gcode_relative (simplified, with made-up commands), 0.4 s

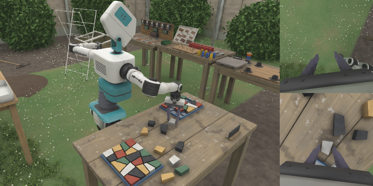R 237 -463 33, 0 0 -100, -54 84 0, 54. L 222 625 70, 1 0 -100, 49 -87 0, 68. Base. Camera -665 -1284 873, 53 71 -47, 81 -59 1

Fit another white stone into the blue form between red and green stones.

T1 G91 G1 X0.2 Y0.0 Z5.8 A0.0 B0.0 C0.0 S30.5
